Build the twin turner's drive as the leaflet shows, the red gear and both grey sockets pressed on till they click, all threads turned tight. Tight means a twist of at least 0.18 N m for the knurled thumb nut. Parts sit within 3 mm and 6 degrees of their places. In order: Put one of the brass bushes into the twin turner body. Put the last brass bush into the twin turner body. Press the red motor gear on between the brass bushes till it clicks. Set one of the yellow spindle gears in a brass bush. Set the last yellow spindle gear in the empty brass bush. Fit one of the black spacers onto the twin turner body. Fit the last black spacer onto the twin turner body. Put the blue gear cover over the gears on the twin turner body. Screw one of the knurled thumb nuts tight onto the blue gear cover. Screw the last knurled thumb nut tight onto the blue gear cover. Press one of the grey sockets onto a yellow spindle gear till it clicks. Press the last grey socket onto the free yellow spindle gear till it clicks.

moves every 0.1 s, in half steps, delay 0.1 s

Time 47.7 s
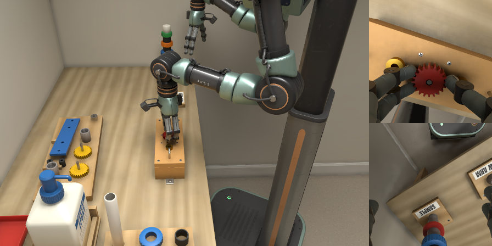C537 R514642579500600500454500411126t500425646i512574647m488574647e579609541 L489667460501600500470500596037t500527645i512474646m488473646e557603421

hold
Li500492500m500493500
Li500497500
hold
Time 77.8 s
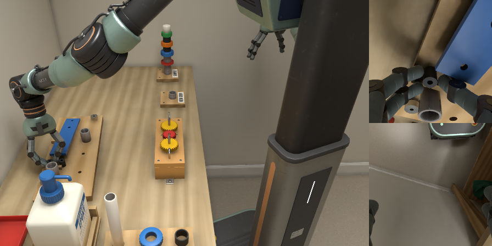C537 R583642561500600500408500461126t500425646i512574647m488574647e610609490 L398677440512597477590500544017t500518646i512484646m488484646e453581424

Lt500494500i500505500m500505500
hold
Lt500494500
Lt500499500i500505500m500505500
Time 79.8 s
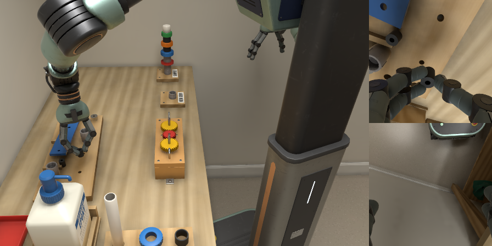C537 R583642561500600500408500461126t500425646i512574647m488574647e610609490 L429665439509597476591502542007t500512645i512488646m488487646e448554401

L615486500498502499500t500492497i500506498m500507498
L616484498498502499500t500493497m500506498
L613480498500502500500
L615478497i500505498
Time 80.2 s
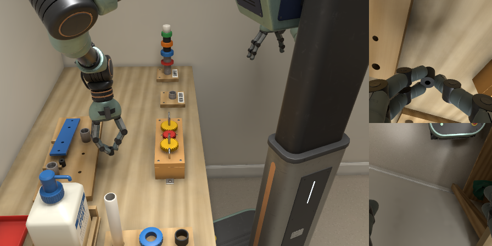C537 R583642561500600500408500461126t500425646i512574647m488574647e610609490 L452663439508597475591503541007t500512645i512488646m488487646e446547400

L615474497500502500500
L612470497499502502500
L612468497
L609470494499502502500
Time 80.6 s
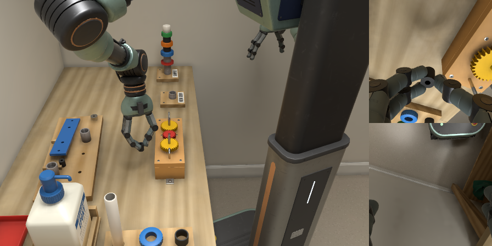C537 R583642561500600500408500461126t500425646i512574647m488574647e610609490 L475657438507597475592504539007t500512645i512488646m488487646e455554390

L592480495
L568494498
L543502500
hold
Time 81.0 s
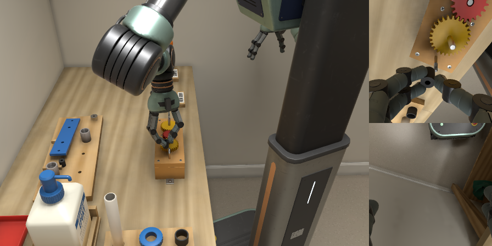C537 R584642561500600500408500461126t500425646i512574647m488574647e610609490 L490655437506596475592504539007t500512645i512488646m488487646e480568379

hold
hold
L501500498
hold
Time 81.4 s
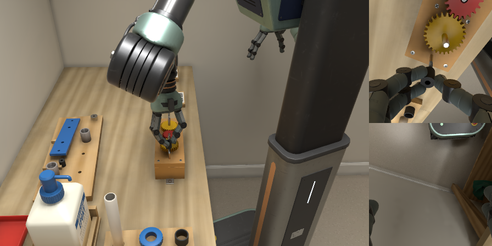C537 R583642561500600500408500461126t500425646i512574647m488574647e610609490 L490655437507596474592504539007t500512645i512488646m488487646e481568379

hold
L503498500502500501500
L504500501504500501500
L504502501506500500500
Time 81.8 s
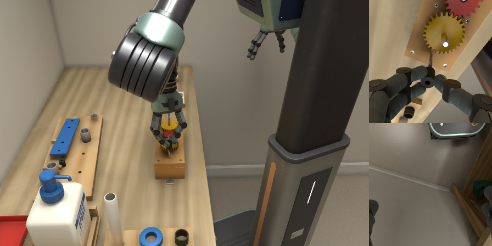C537 R584642561500600500408500461126t500425646i512574647m488574647e610609490 L490655437506597475592504539007t500512645i512488646m488487646e482568379

L503504500
L501504498
L502504501502500501500
L502506501
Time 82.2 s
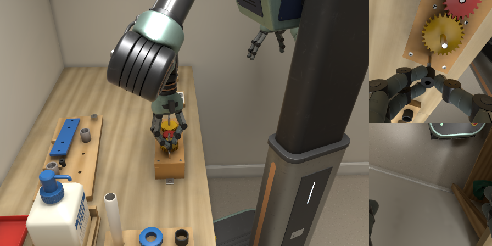C537 R583642561500600500408500461126t500425646i512574647m488574647e610609490 L490656437507597477592503539007t500512645i512488646m488487646e482567378

L503508500
L501510498
L501510498
L501510498
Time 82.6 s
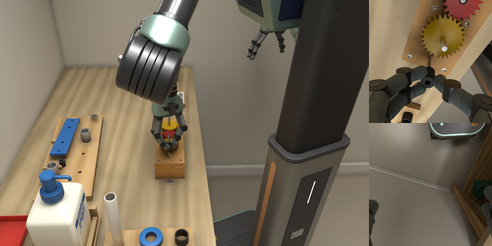C537 R584642561500600500408500461126t500425646i512574647m488574647e610609490 L490658437506597477592503539007t500512645i512488646m488487646e485569378

L503510500
L503512500
L502510501
L502510501
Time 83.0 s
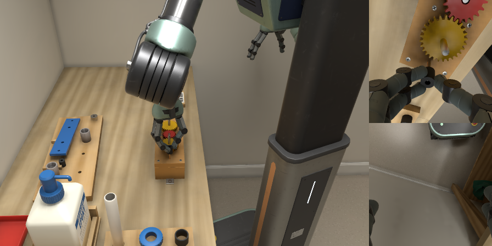C537 R584642561500600500408500461126t500425646i512574647m488574647e610609490 L491661437506597477592503539007t500512645i512488646m488487646e489572378

L501510498
L501512498i500507498m500508497
L501512498i500506498m500507497
L500510500
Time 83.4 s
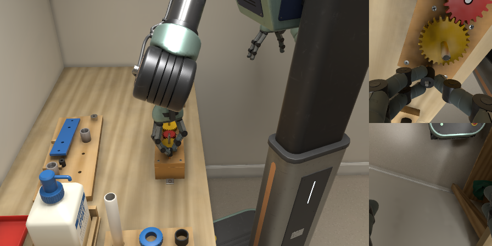C537 R583642561500600500408500461126t500425646i512574647m488574647e610609490 L491663437506597478592503539007t500512645i512488646m488487646e491573378

L503510500
L503510500
L503510500
L502508501
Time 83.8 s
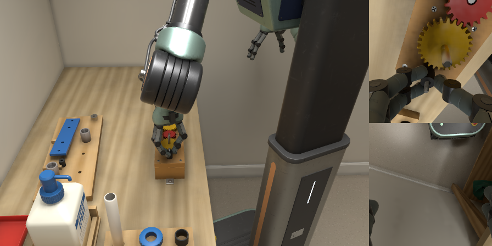C537 R583642561500600500408500461126t500425646i512574647m488574647e610609490 L491666437506597477592503539007t500512645i512488646m488487646e494575379

Lt500494498
hold
hold
Lt500497499i500503499m500503499
Lt500500499i500501500m500501500
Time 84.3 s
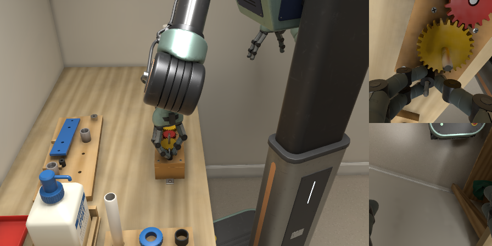C537 R583642561500600500408500461126t500425646i512574647m488574647e610609490 L491666437506597478592503539007t500512645i512488646m488487646e495576379

Lt500501500i500498500m500499500
Lt500503500i500497500m500497500
Lt500504500i500496500m500496500
Lt500507500i500494500m500494500
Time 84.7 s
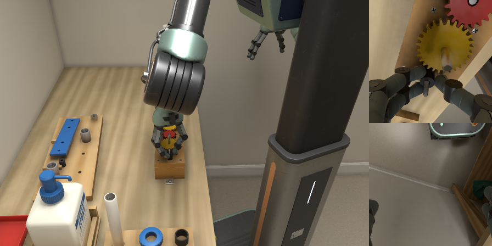C537 R584642561500600500408500461126t500425646i512574647m488574647e610609490 L491666438506597478592503539013t500515645i512485646m488484646e495576379

Lm500494500
Lm500498500
hold
hold
L501490498
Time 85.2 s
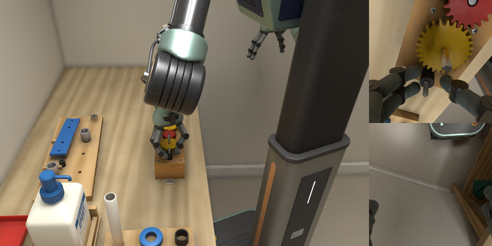C537 R584642561500600500408500461126t500425646i512574647m488574647e610609490 L491666438506597478592503539023t500520645i512480647m488480646e495576379

L501476498
L490458505500506500500
L474444517500516500500
L463450521500528500500
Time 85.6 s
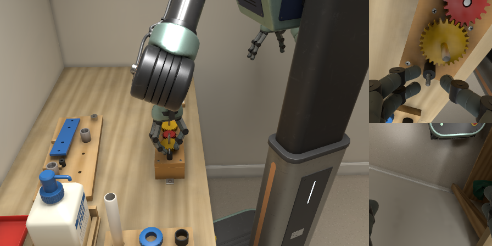C537 R584642561500600500408500461126t500425646i512574647m488574647e610609490 L488659439505597477594503534023t500520645i512480647m488480646e485571379

L461472517500536500500
L467494508503538500500
L469504502503538500500
L470508501503540500500
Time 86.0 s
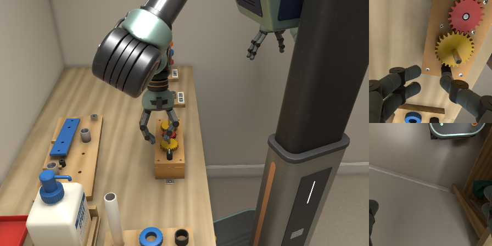C537 R583642561500600500408500461126t500425646i512574647m488574647e610609490 L481656441499598478600503509023t500520645i512480647m488480646e473567382

L469508502503540500500
L469508502503540500500
L470510501503540500500
L470510501503540500500
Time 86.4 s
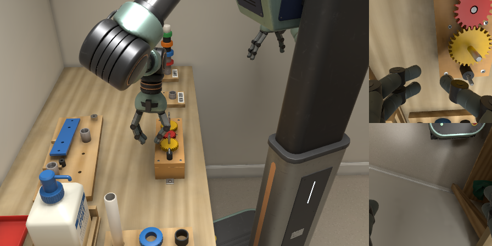C537 R583642561500600500408500461126t500425646i512574647m488574647e610609490 L474658442494598481598502481023t500520645i512480647m488480646e469564384

L470508501503540500500
L472508502504538498500
L470510501504540498500
L469510502504540498500
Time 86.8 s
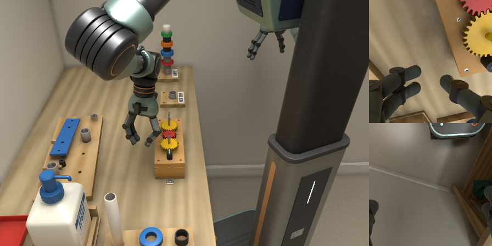C537 R583642561500600500408500461126t500425646i512574647m488574647e610609490 L468660443490598485590502457023t500520645i512480647m488480646e464560385

L470508501501538498500
L472508502501538498500
L472508502503540500500
L470508501504540498500
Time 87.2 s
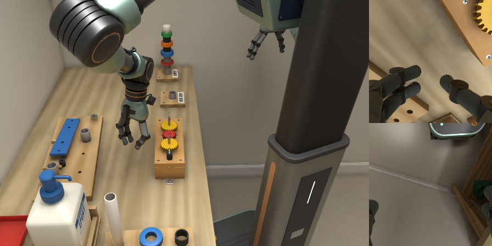C537 R583642561500600500408500461126t500425646i512574647m488574647e610609490 L462663443488599489575502434023t500520645i512480647m488480646e458556388

L469508502503540497500
L469510502500540497500
L470510503501540498500
L470510501503540497500
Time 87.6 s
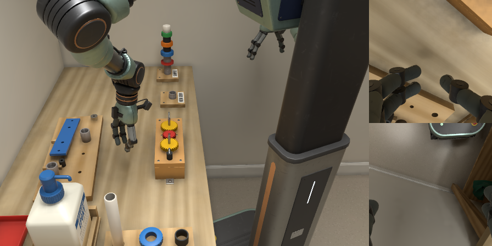C537 R583642561500600500408500461126t500425646i512574647m488574647e610609490 L454665444488599495550502414023t500520645i512480647m488480646e452550393

L470508501503538497500
L470508501500538497500
L470508503500538497500
L470510503500540497500
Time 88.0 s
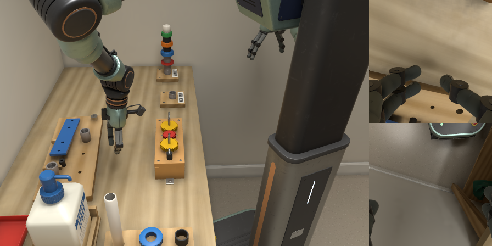C537 R583642561500600500408500461126t500425646i512574647m488574647e610609490 L448667445489599498525501403023t500520645i512480647m488480646e448547396

L470508503501540498500
L472508502501540498500
L472508502500540497500
L470510503500540497500
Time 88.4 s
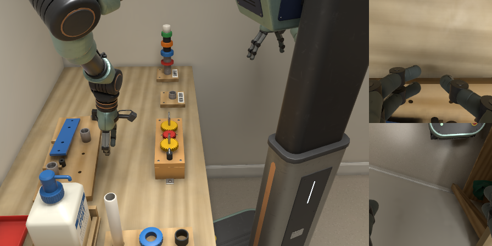C537 R583642561500600500408500461126t500425646i512574647m488574647e610609490 L441670446491600502497501400023t500520645i512480647m488481646e448548397

L470508503500540497500
L470508503500540497500
L470506503498542499500
L472504502498540499500
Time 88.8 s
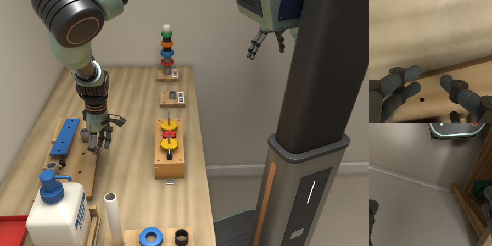C537 R583642561500600500408500461126t500425646i512574647m488574647e610609490 L435672447494600503469501405023t500520645i512480647m488481646e449551396

L470498501498540499500
L472494499498540499500
L470490498498540499500
L473490495498540499500
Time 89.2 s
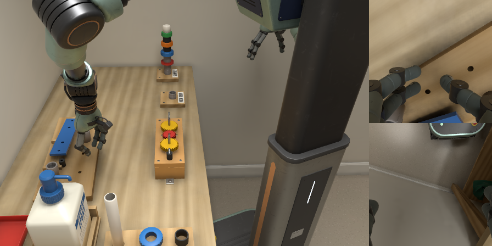C537 R583642561500600500408500461126t500425646i512574647m488574647e610609490 L429671447496600504447501415023t500520645i512480647m488480646e449551398

L473490495498540499500
L474492493498540499500
L474490493498540499500
L474490493497540500500
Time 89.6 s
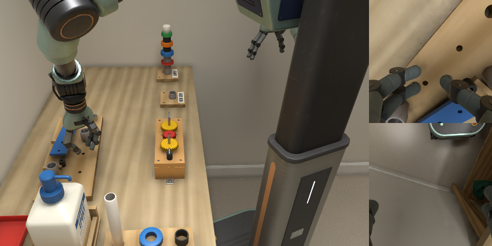C537 R583642561500600500408500461126t500425646i512574647m488574647e610609490 L423670446498600503426501433023t500520645i512480647m488481646e446549400

L474490493497540500500
L474492493498540499500
L473492492498542499500
L474494490497540500500
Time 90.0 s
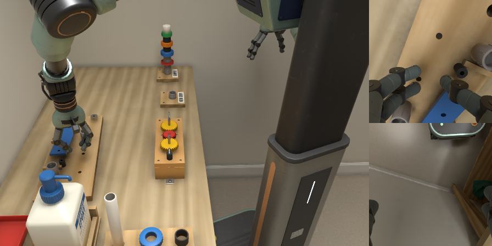C537 R583642561500600500408500461126t500425646i512574647m488574647e610609490 L417669445500600502410501457023t500520645i512480647m488481646e445548402

L474494490497540500500
L474494488499540502500
L474496488499540502500
L473498485499540502500
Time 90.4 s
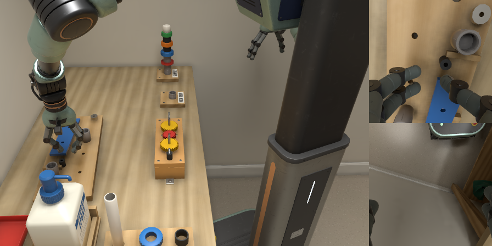C537 R583642561500600500408500461126t500425646i512574647m488574647e610609490 L411668443500600501401500487023t500520645i512480647m488481646e445550402

L473498482498538499500
L479498484500530500500
hold
hold
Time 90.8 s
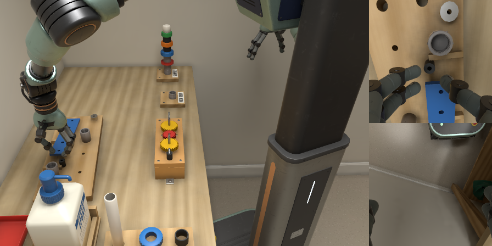C537 R583642561500600500408500461126t500425646i512574647m488574647e610609490 L406668440500600500400500507023t500520645i512480647m488481646e446552402

hold
hold
hold
L503508497499500502500
L504520495
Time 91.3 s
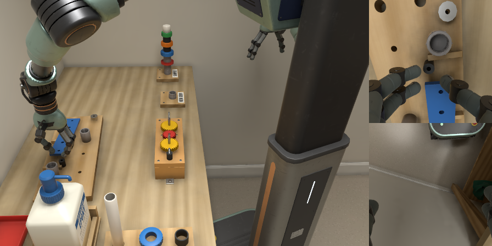C537 R583642561500600500408500461126t500425646i512574647m488574647e610609490 L406668440500600500400500507023t500520645i512480647m488481646e446552402

L505532497
L504536498
L503532500
L503522500
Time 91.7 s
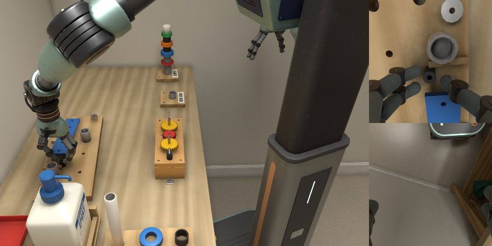C537 R583642561500600500408500461126t500425646i512574647m488574647e610609490 L407676440500600500400500507023t500520645i512480647m488481646e453565401

L503512500
hold
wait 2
Lt500495500i500505500m500505500
hold
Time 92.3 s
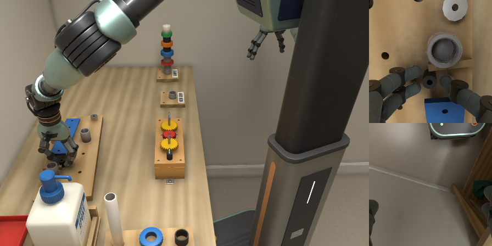C537 R583642561500600500408500461126t500425646i512574647m488574647e610609490 L407678440500600500400500507023t500520645i512480647m488481646e454567402

Lt500495500i500505500
Lt500495500i500505500m500505500
Lt500495500i500505500m500505500
Lt500498500i500505500m500505500
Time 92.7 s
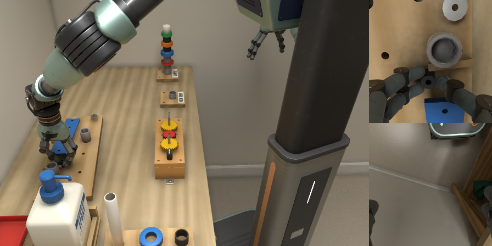C537 R583642561500600500408500461126t500425646i512574647m488574647e610609490 L407678440500600500400500507013t500515645i512485647m488485647e454567402

Lt500498499i500502499m500501499
Lt500494497i500504498m500504498
Lt500489495i500507497m500506497
Lt500489495i500508497m500507497
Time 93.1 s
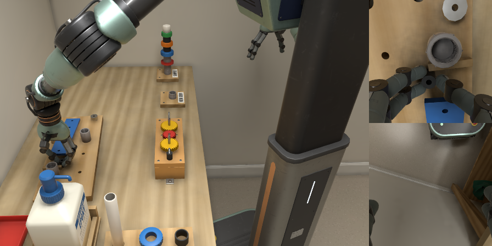C537 R583642561500600500408500461126t500425646i512574647m488574647e610609490 L407678440500600500400500507009t500514645i512487647m488487646e454567402

L501490498i500508497m500508497
L501476498t500494498i500506498m500505498
L513462506
L534452522500496500500
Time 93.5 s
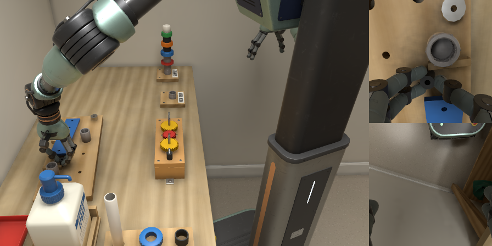C537 R583642561500600500408500461126t500425646i512574647m488574647e610609490 L406675440499600500400499507008t500512645i512488647m488488646e451562401

L561454540498492499500
L582462556500490497500
L593472563500488497500
L598478564500486497500
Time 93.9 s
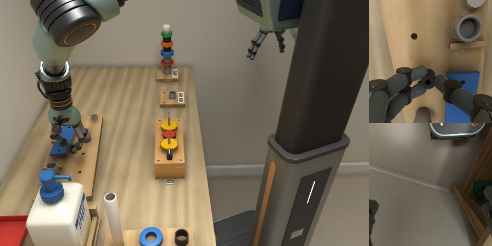C537 R583642561500600500408500461126t500425646i512574647m488574647e610609490 L420667449500600499400500502008t500513645i512488647m488488646e445549402

L596484563501486498500
L598486564501486498500
L598484564501486498500
L598484564501486498500
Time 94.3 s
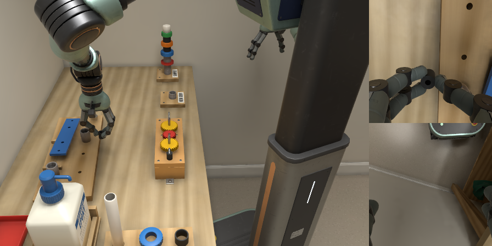C537 R583642561500600500408500461126t500425646i512574647m488574647e610609490 L439664462501600499400501492008t500513645i512488647m488488646e452561399

L599484566500486497500
L601482564500486497500
L600480556501486498500
L605476550501486498500
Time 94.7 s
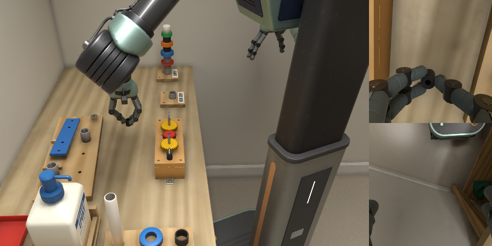C537 R583642561500600500408500461126t500425646i512574647m488574647e610609490 L459661475503600500402503482008t500513645i512488647m488488646e471583399

L606472540501488498500
L603468529498488499500
L590476518498490499500
L567490511498492499500
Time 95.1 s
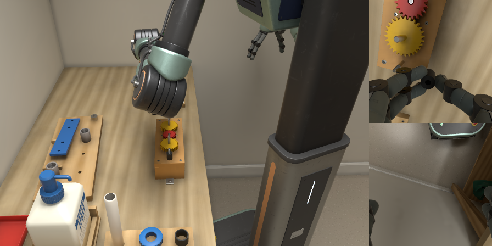C537 R583642561500600500408500461126t500425646i512574647m488574647e610609490 L480655482503600500404503473008t500513645i512488647m488488646e497599405

L541502504
L518504500
hold
hold
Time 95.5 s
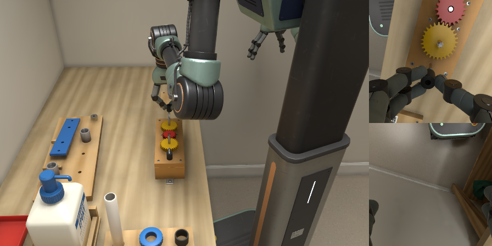C537 R584642561500600500408500461126t500425646i512574647m488574647e610609490 L488655483504600500404504471008t500513645i512488647m488488646e507601407

hold
hold
hold
L501500498
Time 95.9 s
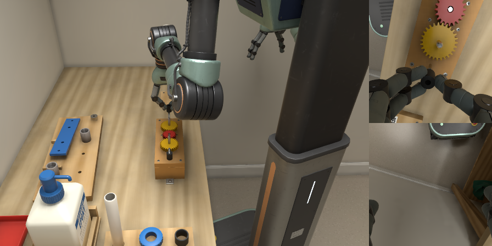C537 R583642561500600500408500461126t500425646i512574647m488574647e610609490 L487655483504600500404504471008t500513645i512488647m488488646e507601407

hold
hold
hold
L501500498502500501500t500492497i500507497m500507498
L500500500t500491497i500508497
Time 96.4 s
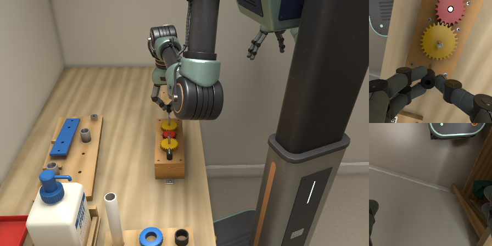C537 R584642561500600500408500461126t500425646i512574647m488574647e610609490 L487656483504600500404504471008t500513645i512488647m488488646e507601407

L500500500
L500502500t500491496m500507497
L500506500
L501506498
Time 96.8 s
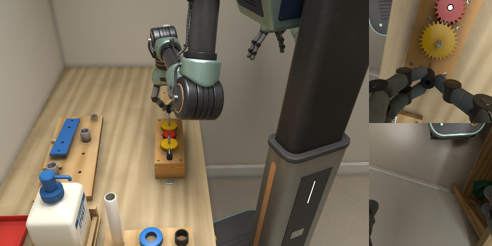C537 R584642561500600500408500461126t500425646i512574647m488574647e610609490 L487657483503600501404503471007t500512645i512488646m488488646e507601407

L501506498
L503508497
L501510498
L501510498
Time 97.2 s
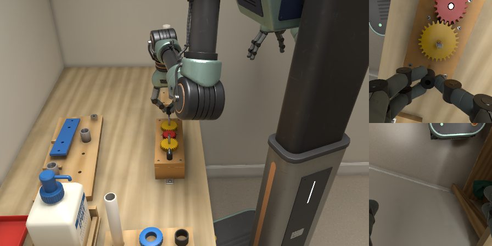C537 R584642561500600500408500461126t500425646i512574647m488574647e610609490 L487658483503600501404503471007t500512645i512488646m488488646e508601407

L501510498
L501510498
L501510498
L501510498
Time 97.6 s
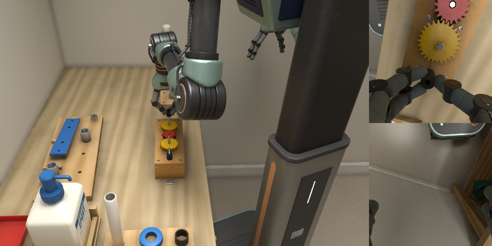C537 R584642561500600500408500461126t500425646i512574647m488574647e610609490 L487661483504600500404504471007t500512645i512488646m488488646e509601407

L501510498
L501510498
L501510498
L501510498
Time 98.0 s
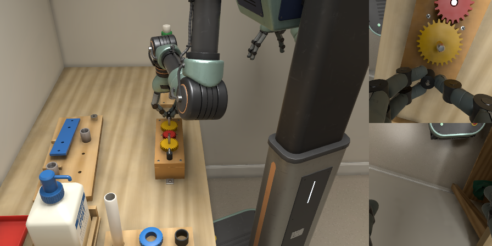C537 R584642561500600500408500461126t500425646i512574647m488574647e610609490 L487663483504600500404504471007t500512645i512488646m488488646e510602407

L501512498
L501512498
L501510498
L501510498
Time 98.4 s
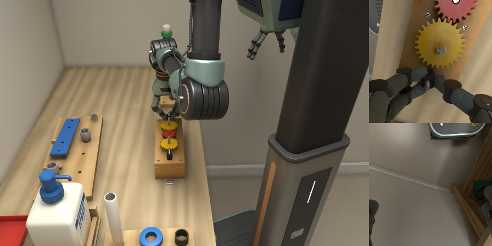C537 R584642561500600500408500461126t500425646i512574647m488574647e610609490 L487666483503600500404503471007t500512645i512488646m488488646e510602408

L501508498
hold
hold
Lt500494497i500506497m500505498
Lt500498499i500502499m500502499
